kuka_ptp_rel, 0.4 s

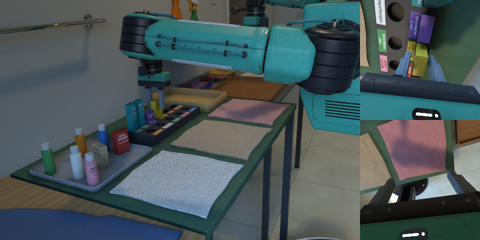R joints 114 60 -92 126 -69 98 -113, 431 -257 988, 0 0 -100, 0 -100 0, 110. L joints 98 15 -106 73 102 -79 152, 682 41 824, 0 1 -100, 99 10 0, 37. Torso joints 493. Base. Camera -68 942 1173, 55 -77 -33, -82 -57 -6

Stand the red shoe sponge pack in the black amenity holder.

L: PTP_REL {A1 0.32, A2 -0.03, A3 0.25, A4 0.03, A5 0.18, A6 -0.40, A7 0.06}
